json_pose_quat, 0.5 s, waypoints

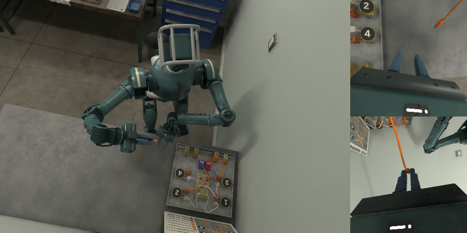R 458 -226 1328, 16 88 -44, -98 18 1, 11. L 386 -137 950, 44 -34 -83, -61 -79 0, 32. Base. Camera 727 -292 2203, -37 20 -91, 23 96 12
{"right": {"position": [0.458, -0.226, 1.328], "rotation": [0.407, -0.540, 0.653, 0.341], "gripper": 0.011}, "left": {"position": [0.386, -0.137, 0.950], "rotation": [0.094, 0.906, -0.309, 0.274], "gripper": 0.032}, "base": [0.000, 0.000, 0.000]}

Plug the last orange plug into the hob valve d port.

{"right": {"position": [0.458, -0.227, 1.328], "gripper": 0.000}, "left": {"position": [0.390, -0.226, 0.935], "rotation": [0.096, 0.903, -0.317, 0.273]}}
